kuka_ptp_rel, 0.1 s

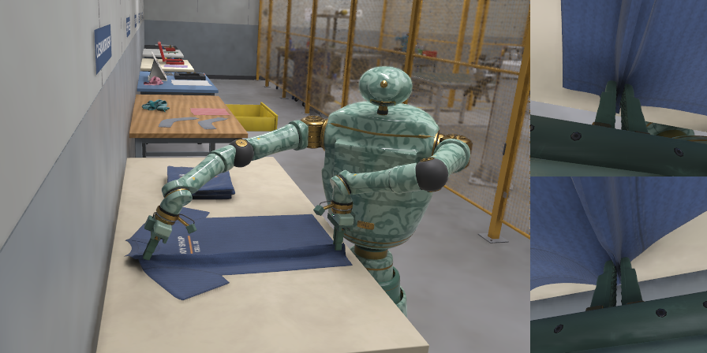R joints 93 35 -108 29 -112 67 -144, 678 -533 40, 26 -33 -91, 80 61 0, 8. L joints 102 -1 -111 112 107 -83 84, 316 -52 38, 0 -1 -100, -80 -60 0, 8. Torso joints 269. Base. Camera 1816 332 741, -87 -38 -30, -41 91 5

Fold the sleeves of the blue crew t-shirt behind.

R: PTP_REL {A1 1.46, A2 0.92, A3 -0.56, A4 2.07, A5 -0.67, A6 1.11, A7 0.52}
R: GRIP(8.2)
L: PTP_REL {A1 1.27, A2 0.48, A3 0.75, A4 0.74, A5 1.41, A6 -0.32, A7 -0.05}
L: GRIP(8.5)
